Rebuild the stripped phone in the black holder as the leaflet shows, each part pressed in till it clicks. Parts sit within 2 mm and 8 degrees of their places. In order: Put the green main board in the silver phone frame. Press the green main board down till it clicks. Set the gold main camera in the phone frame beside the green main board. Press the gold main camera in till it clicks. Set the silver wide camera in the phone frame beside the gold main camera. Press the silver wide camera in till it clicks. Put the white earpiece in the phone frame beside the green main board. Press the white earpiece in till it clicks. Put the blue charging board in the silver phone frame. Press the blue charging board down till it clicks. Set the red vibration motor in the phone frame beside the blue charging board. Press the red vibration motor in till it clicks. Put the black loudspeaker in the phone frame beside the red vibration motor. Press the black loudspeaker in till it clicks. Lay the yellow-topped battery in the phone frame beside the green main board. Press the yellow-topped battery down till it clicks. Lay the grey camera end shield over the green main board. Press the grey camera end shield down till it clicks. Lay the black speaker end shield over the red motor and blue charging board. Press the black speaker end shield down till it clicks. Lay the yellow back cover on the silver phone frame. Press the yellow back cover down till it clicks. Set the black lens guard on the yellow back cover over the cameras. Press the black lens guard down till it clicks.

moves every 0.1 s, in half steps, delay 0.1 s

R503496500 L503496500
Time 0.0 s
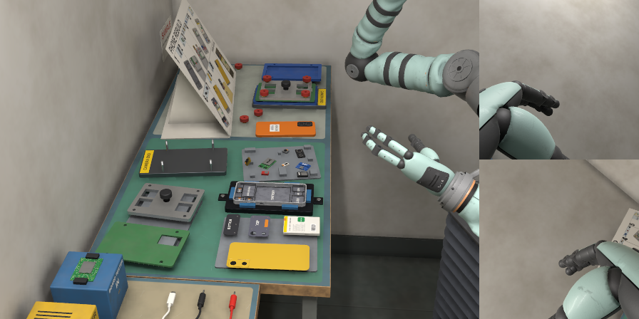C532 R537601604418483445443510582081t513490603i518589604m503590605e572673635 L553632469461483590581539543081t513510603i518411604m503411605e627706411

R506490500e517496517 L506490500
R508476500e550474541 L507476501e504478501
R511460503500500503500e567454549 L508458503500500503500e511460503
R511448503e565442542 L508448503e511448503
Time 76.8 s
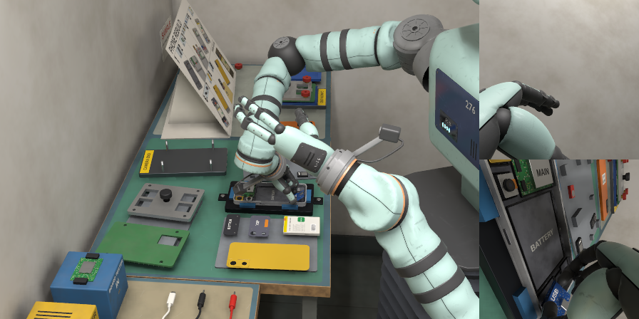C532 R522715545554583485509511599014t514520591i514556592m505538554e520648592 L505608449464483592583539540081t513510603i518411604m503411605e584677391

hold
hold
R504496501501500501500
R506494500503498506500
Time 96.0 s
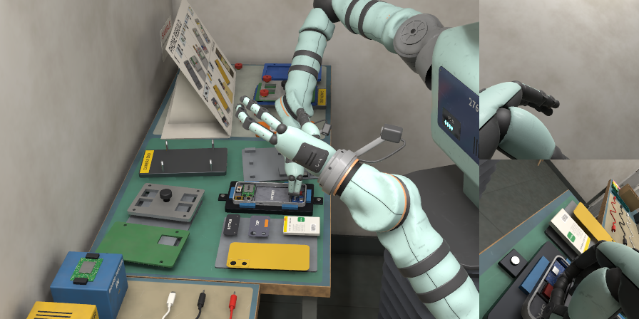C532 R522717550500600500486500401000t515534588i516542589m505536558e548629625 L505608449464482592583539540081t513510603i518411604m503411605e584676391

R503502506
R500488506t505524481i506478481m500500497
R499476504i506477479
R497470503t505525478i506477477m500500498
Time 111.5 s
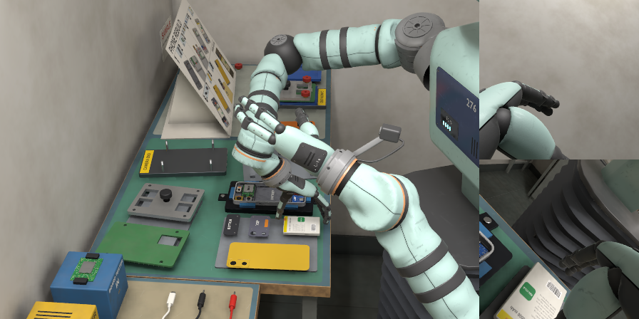C532 R523710521500600500599500489081t513489603i518589604m504589606e518644587 L505607449464483592583539540081t513510603i518411604m503411605e584676391

hold
hold
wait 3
R500508503
R500518503
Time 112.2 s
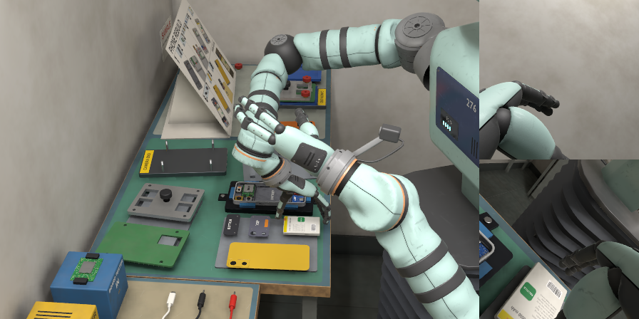C532 R522710521500600500599500489081t513489603i518589604m504589606e518644587 L505608449464483592583539540081t513510603i518411604m503411605e584676391

R501520501
R501516501
R504508501
hold
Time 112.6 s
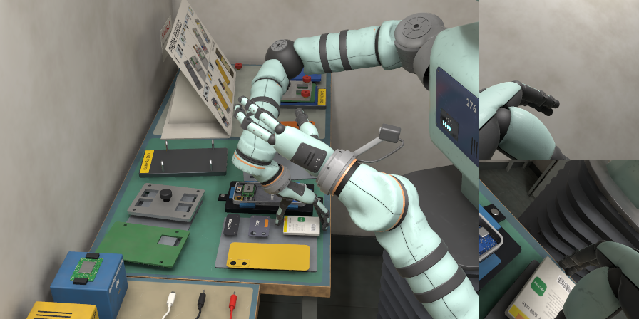C532 R522715521500600500599500489081t513489603i518589604m504589606e518647586 L505608449464483592583539540081t513510603i518411604m503411605e584676391

R501498501
hold
Rt500502501
Rt500511502i500496501m500496500
hold
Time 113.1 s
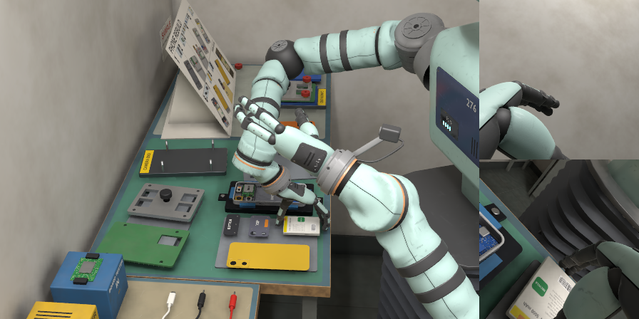C532 R522715521500600500599500489081t513490603i518589604m504589606e519648586 L505608449464482592583539540081t513510603i518411604m503411605e584676391

Rt500507501i500494501m500496500
Rt500498500i500499500m500496500
Rt500503501i500497501m500499500
Rt500511501i500495501
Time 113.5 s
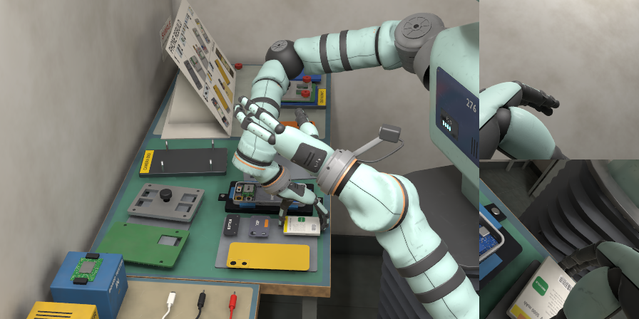C532 R522715521500600500599500489077t513495604i518585605m504584606e519648586 L505608449464483592583539540081t513510603i518411604m503411605e584676391

Rt500517501i500491502m500499500
Ri500490502m500497500
R503490500m500495500
R503480500i499489502
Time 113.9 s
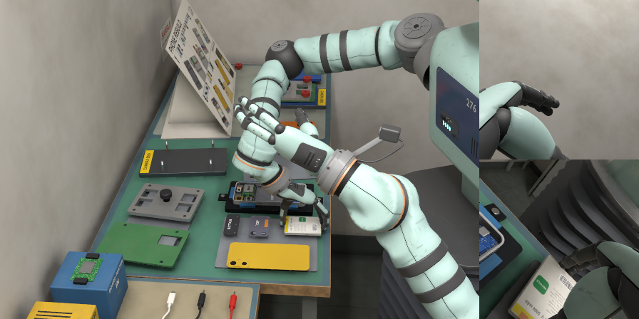C532 R522715521500600500599500489074t513499605i518585605m504586605e519648586 L505608449464483592583539540081t513510603i518411604m503411605e584676391

R500476506t501513501
R494478514
R484484533
R476490555
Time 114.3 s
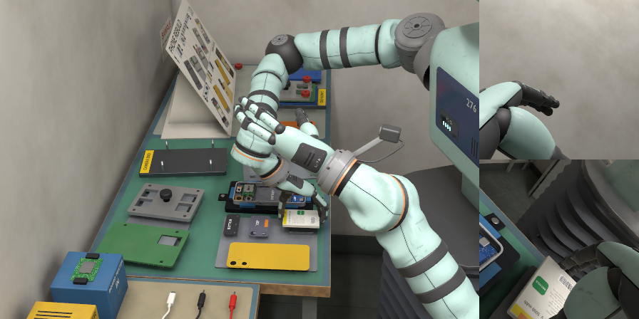C532 R521711524500600500599500489074t513498605i517584605m504585605e519645588 L505608449464482592583539540081t513510603i518411604m503411605e584676391

R469494571
R466496576
R465496578501502499500
R465494575
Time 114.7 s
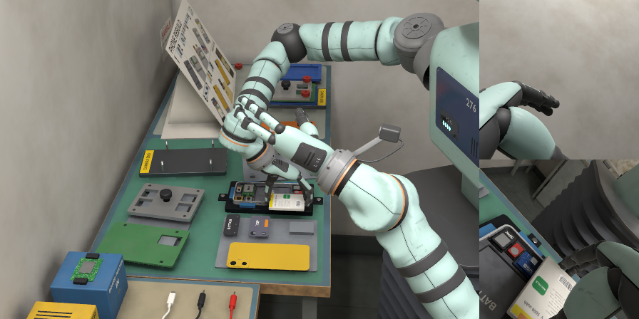C532 R514710539500600499599500489074t513498605i517584605m504585605e522642597 L505608449464483592583539540081t513510603i518411604m503411605e584676391

R473496561
R483496542
R492496523
hold
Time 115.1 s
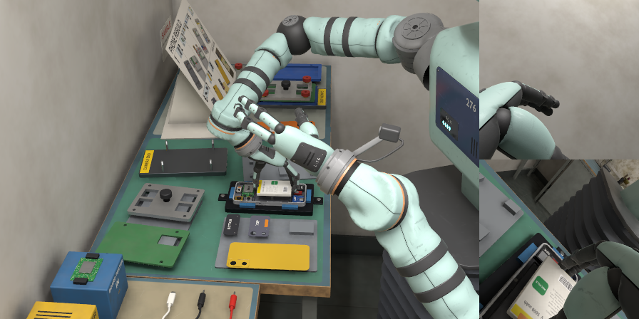C532 R508710551500600500599499488074t513498605i517584605m504585605e526639604 L505608450464483592583539540081t513510603i518411604m503411605e584676391

hold
R501496499
hold
hold
hold
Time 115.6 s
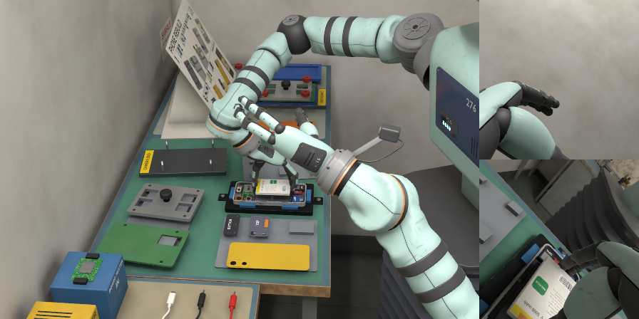C532 R508710551500600500599500488074t513498605i517584605m504585605e526639604 L505608449464483592583539540081t513510603i518411604m503411605e584676391

R501496499
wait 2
R503498500
R501504501501498499500
R499512501e491504486
R500512500
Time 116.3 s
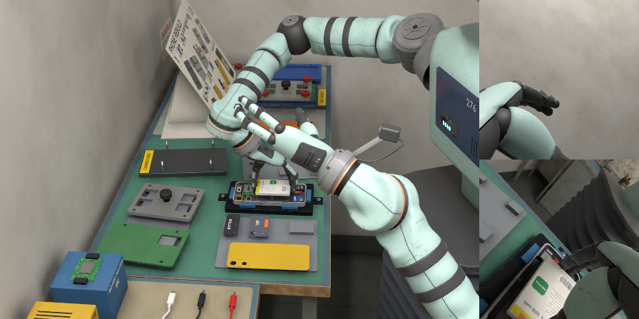C532 R508711551501600501599499489074t513498605i517584605m504585605e525640602 L505607449464483592583539540081t513510603i518411604m503411605e584676391

R503508500
R503504500
hold
hold
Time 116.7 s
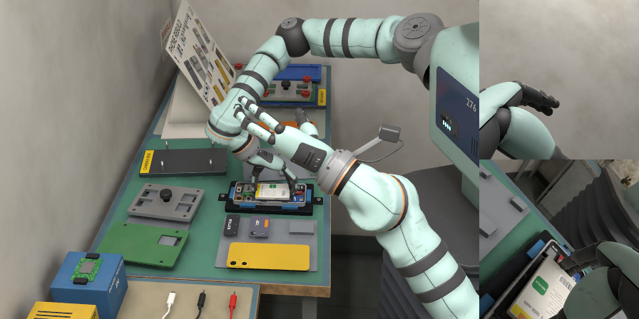C532 R508713551501600501599499489074t513498605i517584605m504585605e525640602 L505607449464483592583539540081t513510603i518411604m503411605e585676391

R501498501501500499500
hold
hold
Rt500511501i500493502m500497501
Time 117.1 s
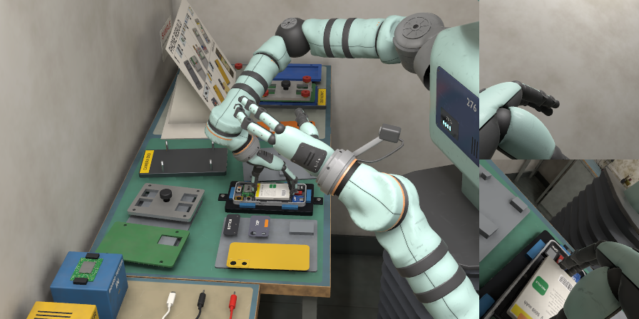C532 R508713551501600501599499489074t513498605i517584605m504585605e525640602 L505608449464483592583539540081t513510603i518411604m503411605e585676391

Rt500504500i500498500m500499500
Rt500499500i500501500m500501500
Rt500498500m500501500
Ri500501500m500502500
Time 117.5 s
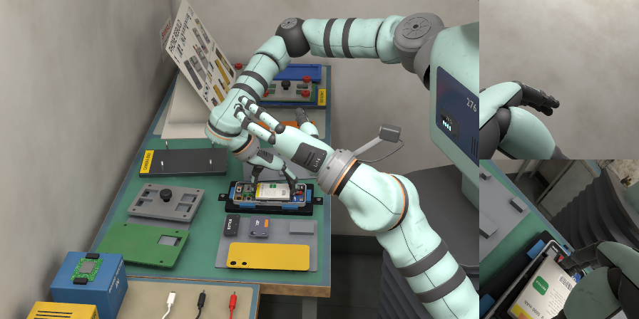C532 R508713551501600501599499489077t512497604i518586605m504586605e525640602 L505608449464483592583539540081t513510603i518411604m503411605e585676391

Rt500498500i500501499m500503500
Ri500501500
Rt500498500
Rm500503500
R503490500t501499500
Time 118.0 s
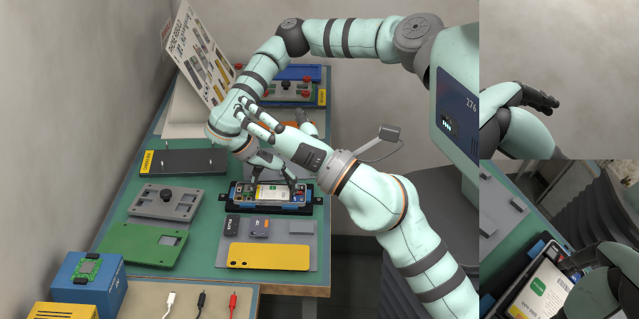C532 R508713551502600501599499489079t512495605i518586605m504586606e525640602 L505608449464483592583539540081t513510603i518411604m503411605e585676391

R503480500m500504499
R503476500t501499499m500500499
R501476499t500498500m500498500
hold
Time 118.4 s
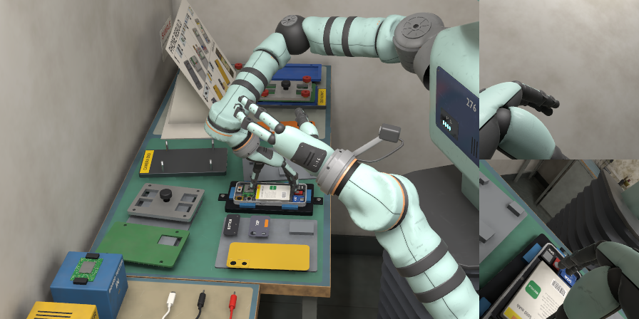C532 R508710551502600501599499489081t513494604i518587605m504590605e525639602 L505608449464483592583539540081t513510603i518411604m503411605e585676391

R501494501
hold
hold
R503498500t500505501i500497501m500497500
R503500500t500510501i500492501m500492500
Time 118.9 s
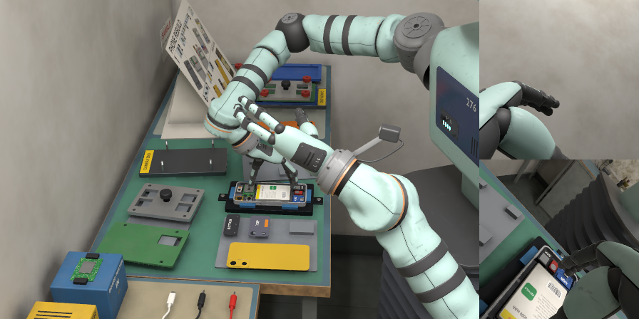C532 R508708551502600501599499489081t513492604i518587605m504587605e525638603 L505608449464483592583539540081t513510603i518411604m503411605e585676391

R503500500499500501500t500513500i500489500m500488500
R503502500t500510500i500491499m500488500
Rt500509499i500492499m500488500
R503500500t500505500i500496500m500495500
